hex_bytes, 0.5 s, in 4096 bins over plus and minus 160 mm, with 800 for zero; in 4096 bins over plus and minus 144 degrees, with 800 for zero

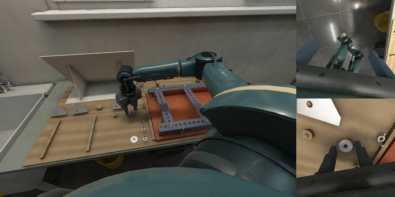R -87 447 390, 0 100 -1, 77 1 64, 41. L -441 198 -119, 0 100 1, 22 -1 98, 110. Base. Head -39 43. Camera 487, 0 68 73, 100 0 0

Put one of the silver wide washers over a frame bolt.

7F87FB853800800800A09800800800800800800000800800800800800
